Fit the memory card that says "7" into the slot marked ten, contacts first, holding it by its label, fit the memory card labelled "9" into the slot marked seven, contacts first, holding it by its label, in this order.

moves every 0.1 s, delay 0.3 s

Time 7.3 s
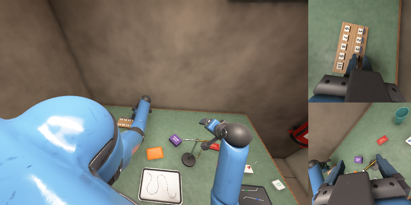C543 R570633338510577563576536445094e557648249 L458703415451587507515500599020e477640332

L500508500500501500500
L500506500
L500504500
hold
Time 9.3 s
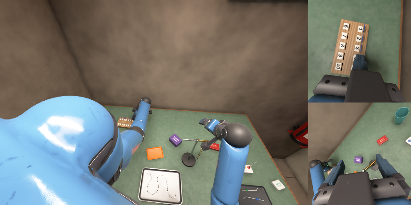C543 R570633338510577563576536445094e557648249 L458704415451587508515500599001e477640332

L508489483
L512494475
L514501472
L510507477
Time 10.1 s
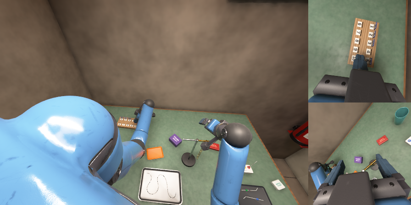C543 R570633338510577563576536445094e557648249 L464701402451587508515500599001e479650318

hold
hold
hold
L500500500
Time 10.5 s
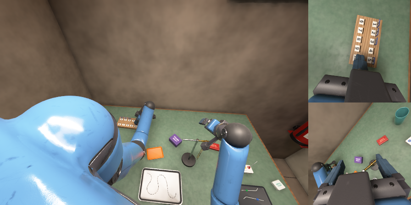C543 R570633338510577563576536445094e557648249 L465703401450587508515500599001e479650318

L499501501
L499502501
L499504500
L500504499
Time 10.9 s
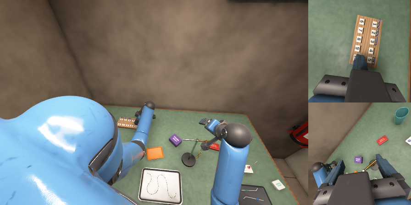C543 R570633338510577563576536445094e557648249 L465703401451587508515500599001e479650318

L501504499
L501504500
L500504500
L500505500
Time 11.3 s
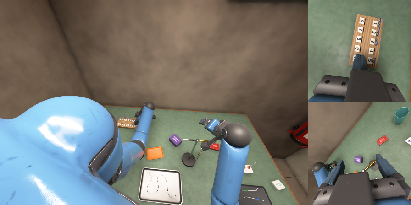C543 R570633338510577563576536445094e557648249 L465705401450587508515500599001e479650318

L500506500
L500505500
hold
hold
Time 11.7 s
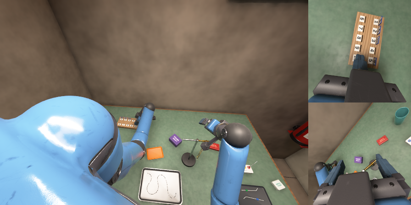C543 R570633338510577563576536445094e557648249 L465708401450587508515500599001e479649318

L500501500500500500519
hold
hold
hold
hold
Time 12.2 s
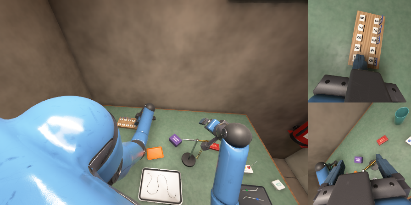C543 R570633338510577563576536445094e557648249 L465708401450586508515500599001e479649319

hold
L500497499
L500494499
L500491500
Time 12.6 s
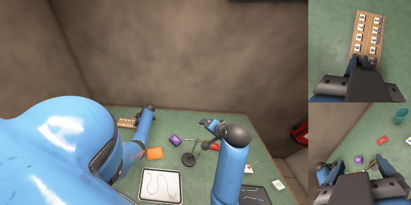C543 R570633338510577563576536445094e557648249 L465708401450587508515500599020e479649318

L500487500
L500486503
L501488511
L502492519
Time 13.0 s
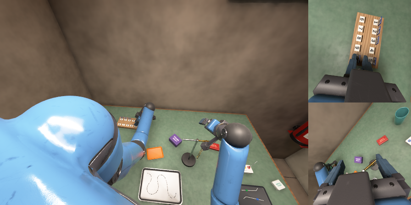C543 R570633338510577563576536445094e557648249 L465705401451587508515500599020e479650318

L503497524
L504501523
L503504517
L501504509
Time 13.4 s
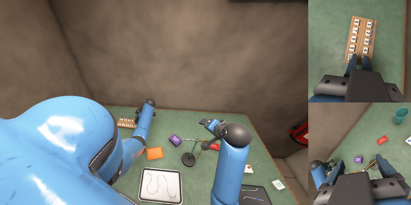C543 R570633338510577563576536445094e557648249 L465701407450586508515500599020e480647323

L500502503
hold
hold
hold
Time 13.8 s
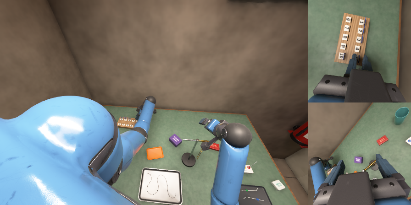C543 R570633338510577563576536445094e557648249 L466703413450586507515500599020e481640331

L500504500
L500509500
L500510500
L500508500
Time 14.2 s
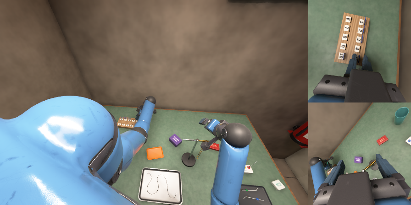C543 R570633338510577563576536445094e557648249 L466704413450587508515500599020e481640331

L501505500
L501504500
hold
hold
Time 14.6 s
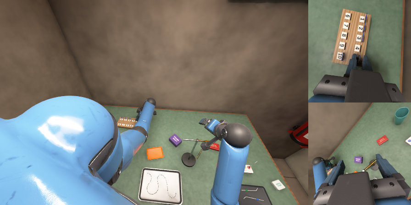C543 R570633338510577563576536445094e557648249 L466707413450586508515500599020e481639332

L499500499500500500480
L499500499
hold
hold
hold
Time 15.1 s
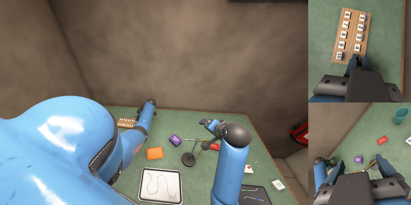C543 R570633338510577563576536445094e557648249 L466708413450586508515500599020e481639332

hold
hold
hold
L500496500
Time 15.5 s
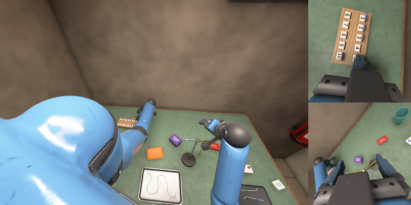C543 R570633338510577563576536445094e557648249 L466708413450586508515500599001e481639332

L500493500
L500491500
L500489500
L500487499
L498487499
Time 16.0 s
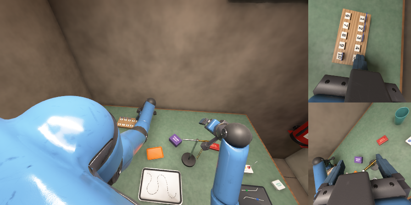C543 R570633338510577563576536445094e557648249 L466706413450587508515500599001e481640332

L490489496
L479490493
L466493489
L458497487
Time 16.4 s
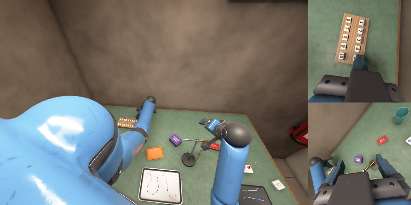C543 R570633338510577563576536445094e557648249 L466701413451587508515500599001e480642330

L458501487
L462504488
R500500500 L472508491
L483510494
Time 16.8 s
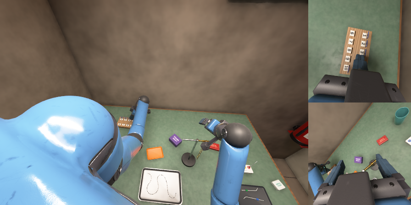C543 R570633338510577563576536445094e557648249 L450698408451587508515500599001e473647323

L492508497
L498506499
hold
hold
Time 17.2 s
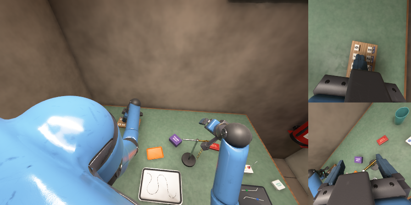C543 R570633338510577563576536445094e557648249 L439702405451587508515500599001e470649320

hold
hold
L500500500
L499501500
L499502500
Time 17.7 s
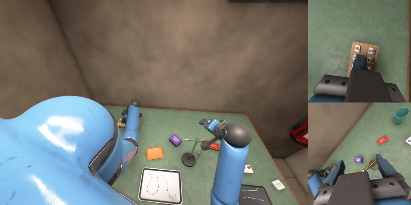C543 R570633338510577563576536445094e557648249 L439703405450586508515500599001e470649320

L500503500
L500504500
L500505500
L501504500
L501504500
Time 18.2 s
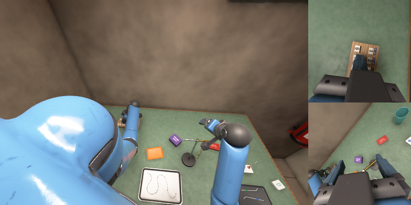C543 R570633338510577563576536445094e557648249 L439704405450586508515500599001e470649321

L500505500
L500505500
L500504500
L500503499
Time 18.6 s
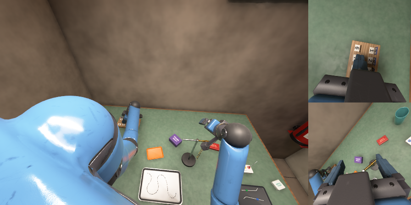C543 R570633338510577563576536445094e557648249 L439707405450586508515500599001e470648321

hold
hold
L500501500500500500519
hold
